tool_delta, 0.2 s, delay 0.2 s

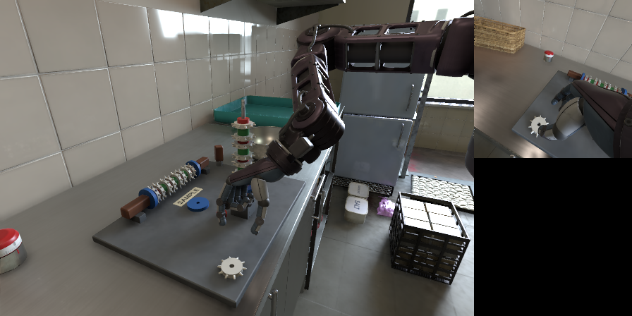R 0 270 353, -18 89 -42, -92 1 40, 29, tips 13 11 104, 13 68 105, 5 37 62, -9 34 55, -18 33 50. Base. Camera 372, 0 40 92, 100 1 0

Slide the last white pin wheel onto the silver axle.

R488498546499500502501t500500500i500500500m500500500r500500499l500500500 B500500500
